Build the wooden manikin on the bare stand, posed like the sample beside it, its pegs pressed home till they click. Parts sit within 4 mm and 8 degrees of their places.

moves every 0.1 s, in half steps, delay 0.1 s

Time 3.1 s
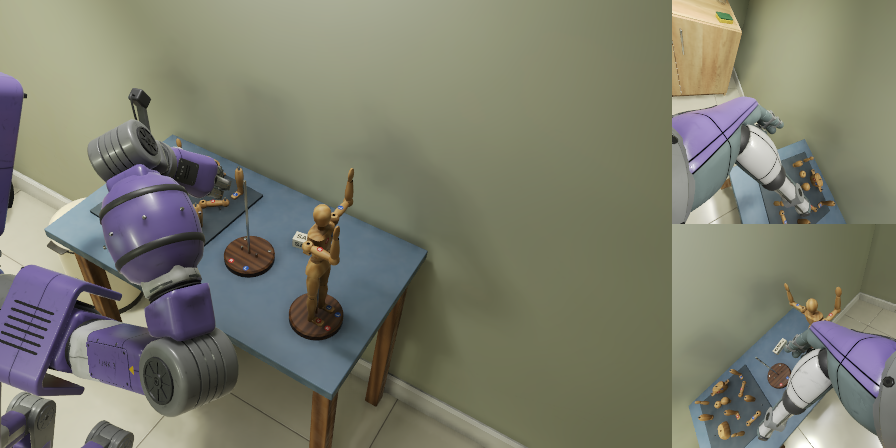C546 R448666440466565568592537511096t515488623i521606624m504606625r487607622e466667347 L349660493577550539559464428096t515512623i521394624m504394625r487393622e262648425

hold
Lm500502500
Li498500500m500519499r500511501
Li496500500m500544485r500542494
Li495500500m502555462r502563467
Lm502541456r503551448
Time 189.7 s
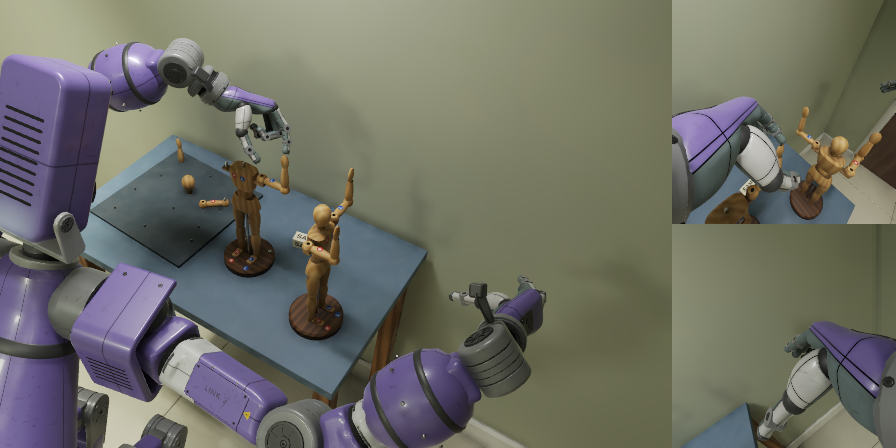C546 R573683397477557579596500527096t515488623i521606624m504606625r487607622e501700342 L481679470533576445415500448029t515483624i515423625m507456575r490460566e374673486

L500504500
L500504500
L500506500
L500510500
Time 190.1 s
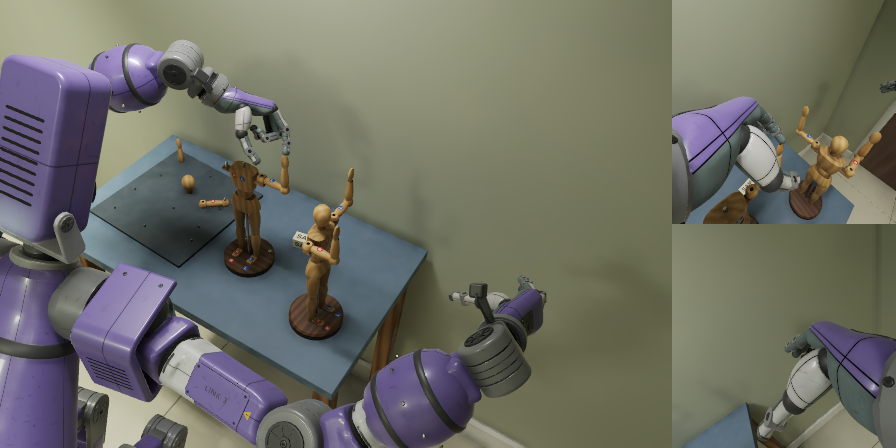C546 R573683397477557579596500527096t515488623i521606624m504606625r487607622e501700342 L481680470534576445415500448029t515483624i515423625m507456575r490460566e374674486

L499514503
L499516503t500501501
L499520503i499500501
L501526502
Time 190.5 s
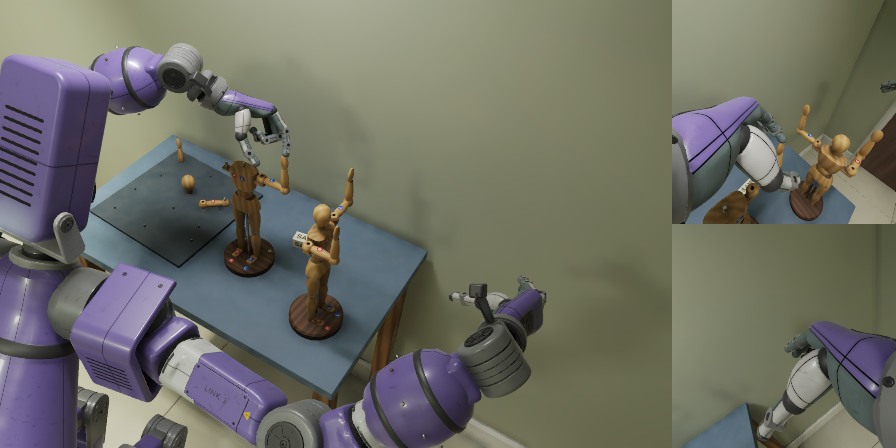C546 R573683397477557579596500527096t515488623i521606624m504606625r487607622e501700342 L480681471535576445415501448030t515484625i517422625m507456575r490460566e373675487

L501530502
Li497500500
hold
hold
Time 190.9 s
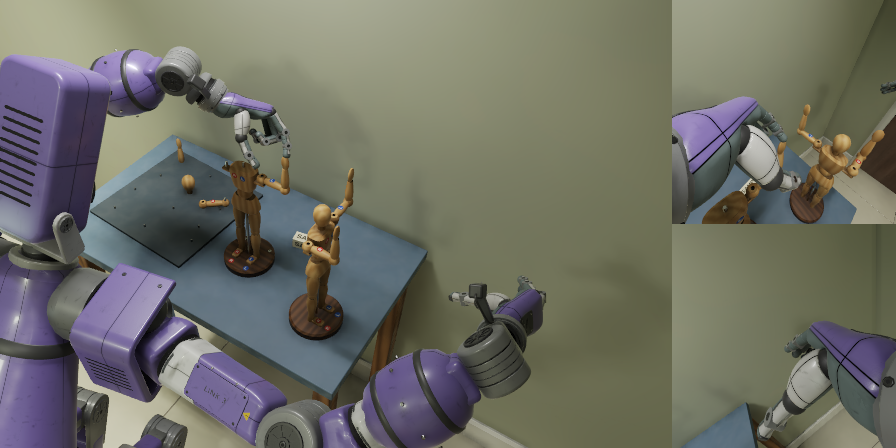C546 R573683397477557579596500527096t515488623i521606624m504606625r487607622e501700342 L480682471536575445415503448031t515484625i518421626m507456575r490460566e372676488

L500504500i496502500
L499486503i495502500
L488480521
L474482542t500498500i498503500
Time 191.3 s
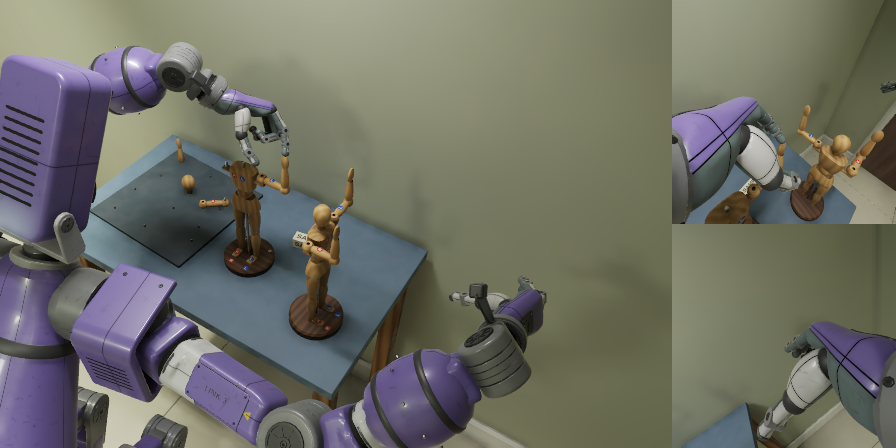C546 R573683397477557579596500527096t515488623i521606624m504606625r487607622e501700342 L480680471534576445415501448030t515484625i514423626m507456575r490460566e373675487

L455494568i501501500e469504515
L445510582501498502500
L442536579
L441558570503496501500
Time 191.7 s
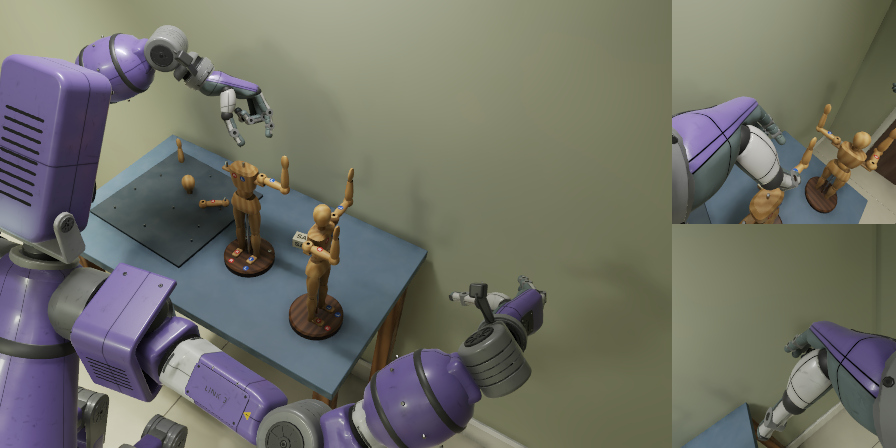C546 R573683397477557579596500527096t515488623i521606624m504606625r487607622e501700342 L470680486534577445415500447028t515483625i515424626m507456575r490460566e367676489

L443572563503496501500
L445574563503496501500e437544521
L446574560501496502500
L445576561501496502500
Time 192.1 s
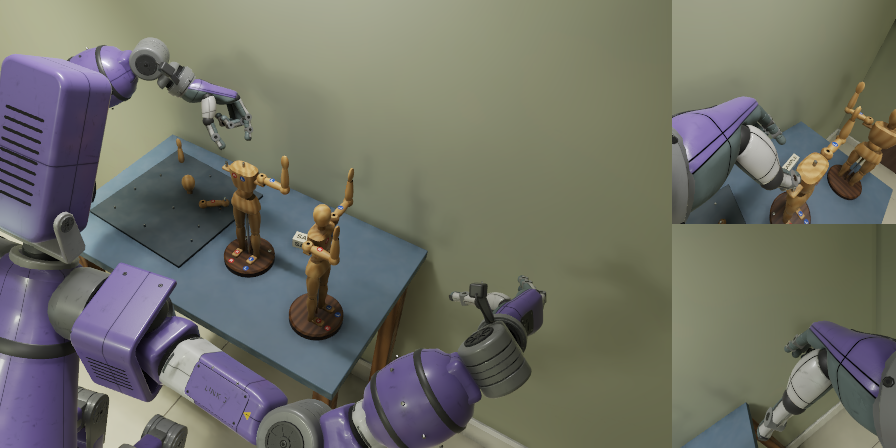C546 R573683397477557579596500527096t515488623i521606624m504606625r487607622e501700342 L457697501535578448417500444028t515483625i515424626m507456575r490460566e352688496

L445578561501496502500
L446572560503496501500
L446572560503494501500
L445574561e456538500
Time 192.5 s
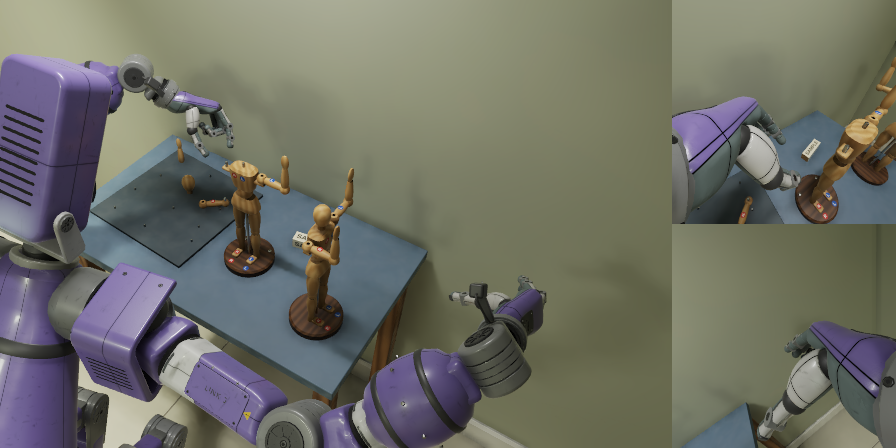C546 R573683397477557579596500527096t515488623i521606624m504606625r487607622e501700342 L446711512536578449419500442028t515483625i515424626m507456575r490460566e344697497

L445576561501496502500
L443576563503494501500
L445576561
L445576561501496502500
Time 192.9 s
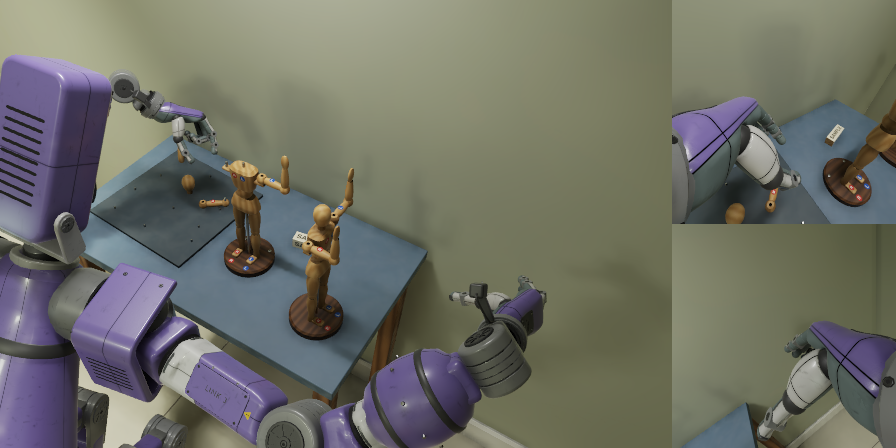C546 R573683397477557579596500527096t515488623i521606624m504606625r487607622e501700342 L433729527538579452421500439028t515483625i515424626m507456575r490460566e334708496

L445576561501496504500
L446572560503494501500
L446574560503494501500e490528495
L446572558e499524496
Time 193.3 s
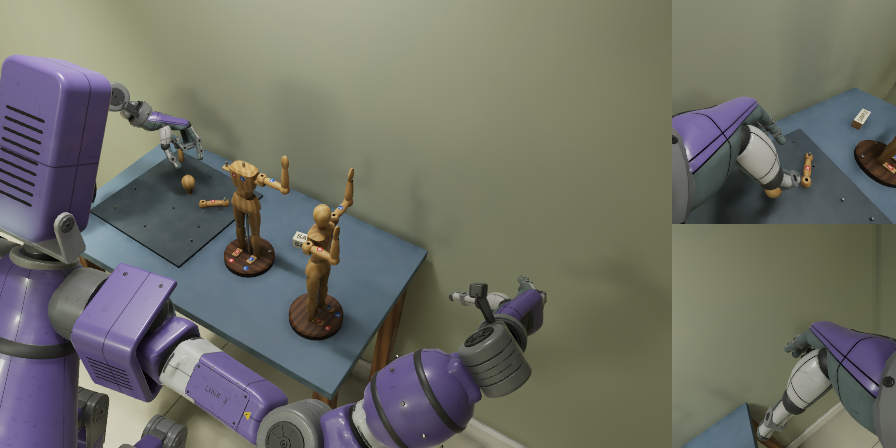C546 R573683397477557579596500527096t515488623i521606624m504606625r487607622e501700342 L421745539538580454423500436028t515483625i515424626m507456575r490460566e331715495

L455560549503496501500
L469544534
L485524518
L496506506
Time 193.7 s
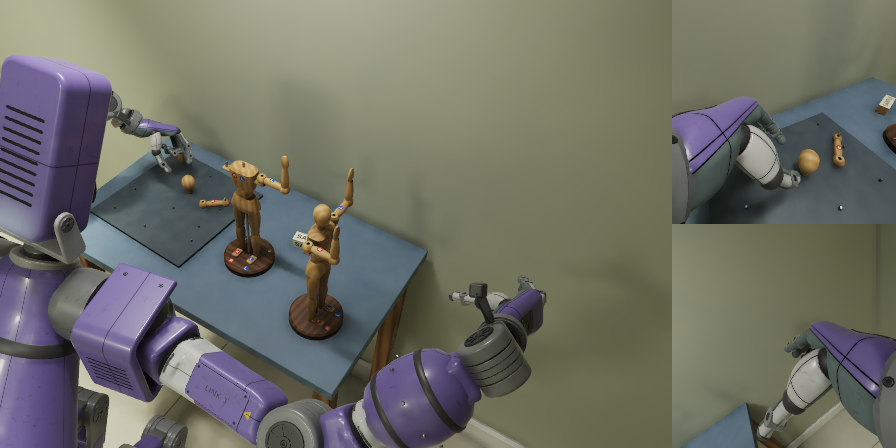C546 R573683397477557579596500527096t515488623i521606624m504606625r487607622e501700342 L414755547539580455424500435028t515483625i515424626m507456575r490460566e332719495

hold
hold
hold
L509506490
L518514479
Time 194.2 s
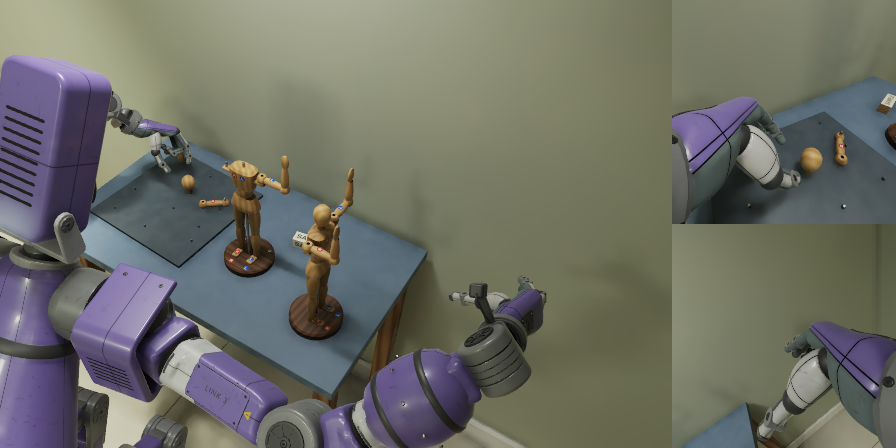C546 R573683397477557579596500527096t515488623i521606624m504606625r487607622e501700342 L414755546539581455424500435028t515483625i515424626m507456575r490460566e331719495

L524520471
L524518471501498502500t500497500i501504500
L521518474t500495500i501506500
L518514479t500495500i500506500
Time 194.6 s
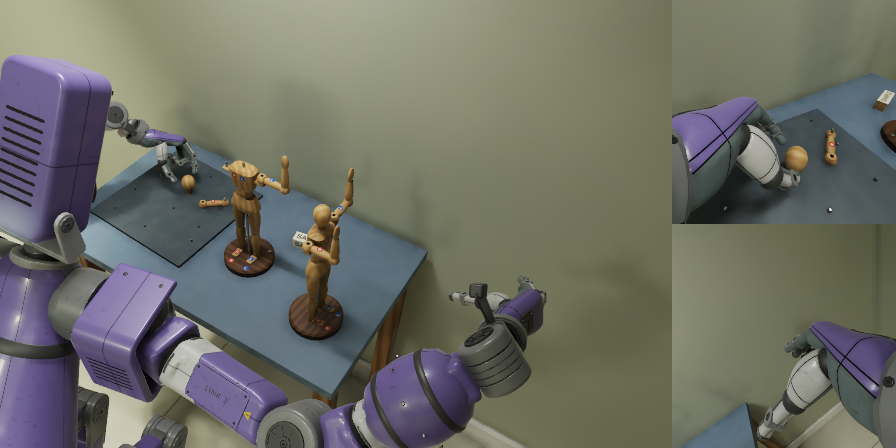C546 R573683397477557579596500527096t515488623i521606624m504606625r487607622e501700342 L419759541538581456425500434025t515481625i515426626m507456575r490460566e330721494

L511508488t500495500i500506500
Lt500495500i500506500
Lt500495500i500506500
Lt500498499i500502499
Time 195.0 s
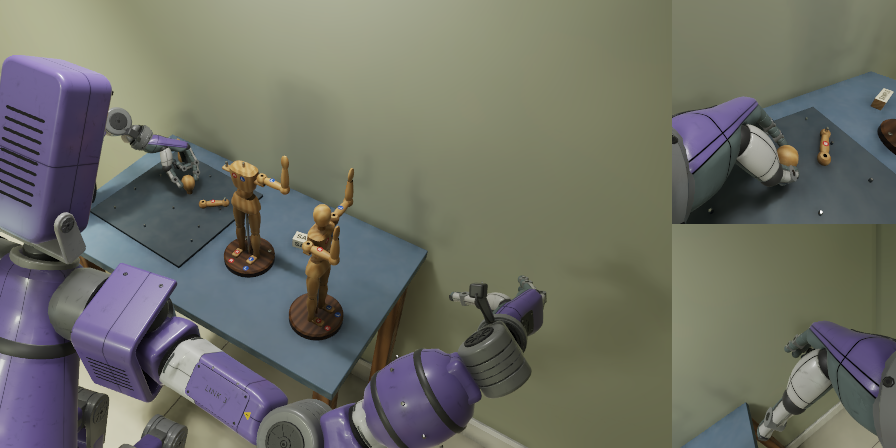C546 R573683397477557579596500527096t515488623i521606624m504606625r487607622e501700342 L421760539538581456425500434017t515476625i515432626m507456575r490460566e330722494

Lt500489497i501510497m500500498r500500499
Lt501480494i503519494m500500497r500500497
Lt502474491i504525491
Lm500500497r500500497
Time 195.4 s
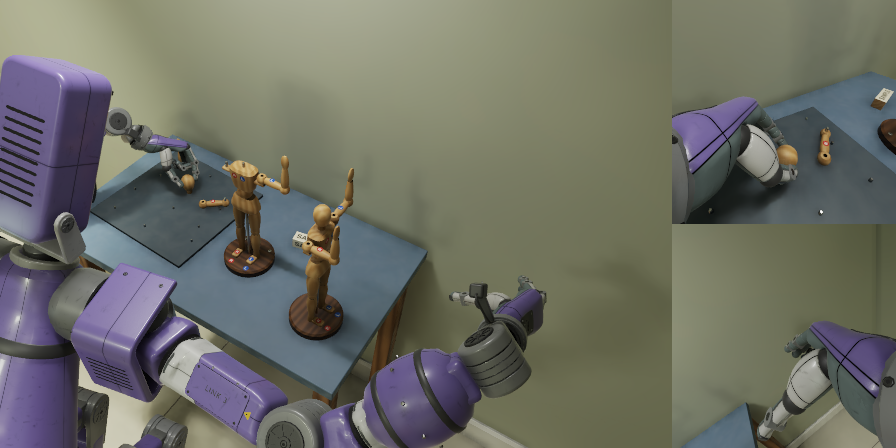C546 R573683397477557579596500527096t515488623i521606624m504606625r487607622e501700342 L421760539538581456425500434013t515473624i516434625m507456572r490460563e330722494

L500496500i503525491m500500497r500500497
L500480500t503476492m500500497
L501460497m500500497r500500497
L512446485e493468504
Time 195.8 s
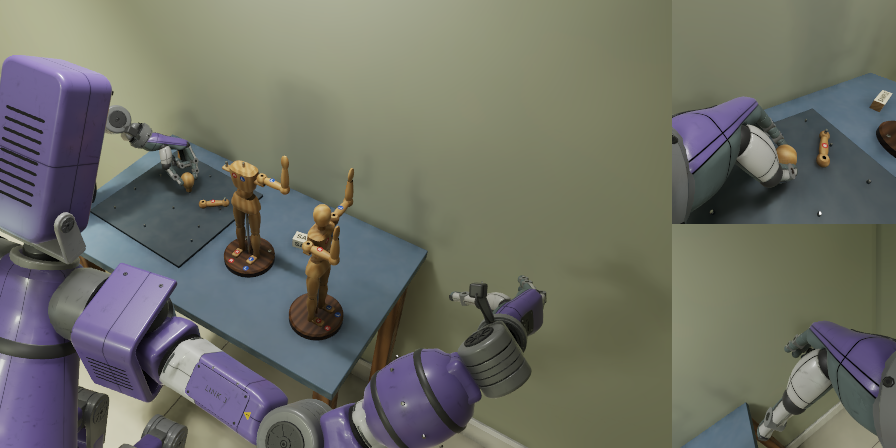C546 R573683397477557579596500527096t515488623i521606624m504606625r487607622e501700342 L421757539538581456425500434013t515473624i515434625m507456569r490460560e330721494

L524440471m500500497r500499497
L534430457498498501500
L540422449m500500497
L541418446500498500500m500500497r500499499
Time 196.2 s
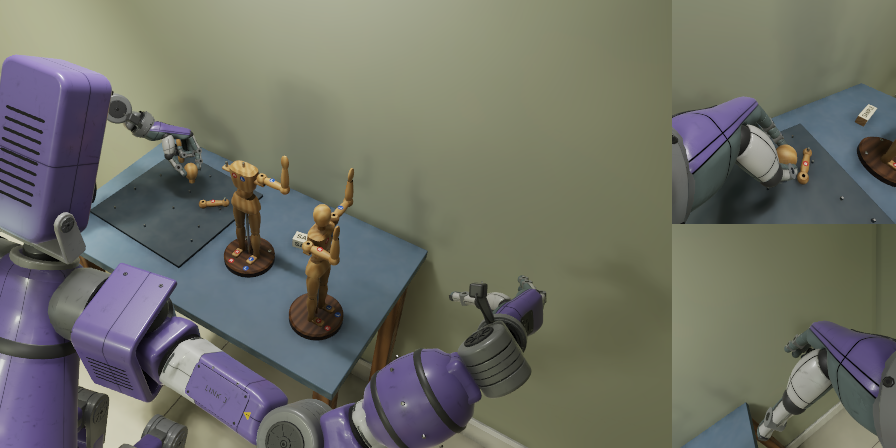C546 R573683397477557579596500527096t515488623i521606624m504606625r487607622e501700342 L426743532539581456425499433013t515473624i515434625m507456566r490459557e329714495

L541420446500498500500e508452504
L543416445499498498500
L542418448499498498500m500499499r500499499
L542418448500498500500
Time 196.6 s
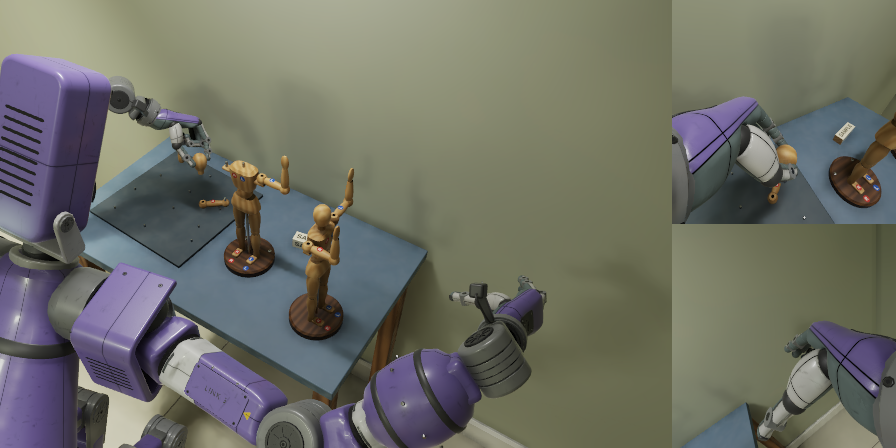C546 R573683397477557579596500527096t515488623i521606624m504606625r487607622e501700342 L435726521540581457427500432013t515473624i515434625m507456563r490458556e330705496

L542418448500496500500
L543418445e529444499
L543416445
L541418446500498500500
